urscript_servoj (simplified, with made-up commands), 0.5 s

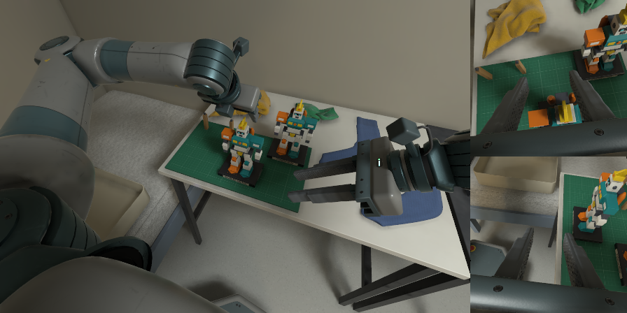R joints 131 23 -138 135 -135 -6 53, 402 50 209, -10 75 -66, 99 13 0, 47. L joints 87 56 -77 141 -121 98 87, 557 266 208, 61 7 -79, 12 -99 0, 64. Torso joints 613. Camera 123 40 577, 57 33 -75, 50 -87 0
right: servoj([2.2831, 0.3995, -2.4144, 2.3484, -2.3618, -0.1084, 0.9208])
right: rq_move(162)
left: servoj([1.5242, 0.9739, -1.3467, 2.4609, -2.1138, 1.7045, 1.5186])
left: rq_move(127)
set_torso([0.613])

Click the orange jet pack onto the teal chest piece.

right: servoj([2.2885, 0.3980, -2.4164, 2.3480, -2.3608, -0.1126, 0.9230])
left: servoj([1.5530, 1.3123, -1.3095, 2.4016, -2.0132, 1.4943, 1.1947])
set_torso([0.612])
